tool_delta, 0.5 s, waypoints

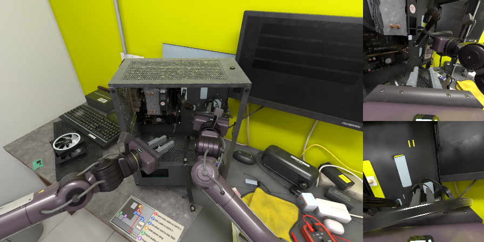R 119 369 559, 20 -3 98, 98 9 -20, 13. L -49 420 425, 68 14 72, 72 0 -69, 26. Base. Head 0 38. Camera 679, 0 61 79, 100 0 0

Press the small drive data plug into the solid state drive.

R499499503501498500487
